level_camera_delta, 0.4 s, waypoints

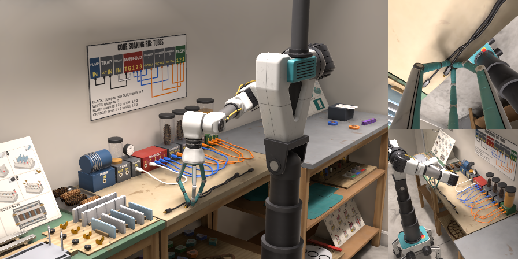R -8 771 1823, -3 100 -7, 90 0 -43, 10, tips 0 -15 200, 4 2 200, -13 8 200. Base. Camera 1634, 0 26 96, 100 0 0

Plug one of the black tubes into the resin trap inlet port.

R490470510500500500526t500530488i466481480m535480482
